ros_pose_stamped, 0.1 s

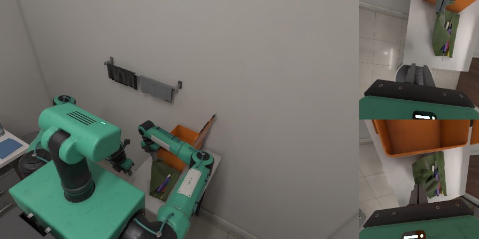R 562 83 121, 0 -27 -96, 1 -96 27, 2. L 376 122 162, 24 -13 -96, 0 -99 14, 20. Base. Camera -138 -368 1063, 72 33 -61, 49 -87 10
right_pose: {position: {x: 0.5620, y: 0.0829, z: 0.1208}, orientation: {x: 0.990, y: 0.005, z: 0.001, w: 0.139}}
right_gripper: {position: 0.0019}
left_pose: {position: {x: 0.3760, y: 0.1225, z: 0.1624}, orientation: {x: 0.990, y: 0.009, z: 0.122, w: 0.068}}
left_gripper: {position: 0.0202}
base: {forward: 0.0000, left: 0.0000, turn_left: 0.000}

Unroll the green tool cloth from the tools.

right_pose: {position: {x: 0.5633, y: 0.1024, z: 0.1088}, orientation: {x: 0.986, y: 0.005, z: 0.001, w: 0.165}}
right_gripper: {position: 0.0029}
left_pose: {position: {x: 0.3761, y: 0.1224, z: 0.1624}, orientation: {x: 0.990, y: 0.009, z: 0.122, w: 0.068}}
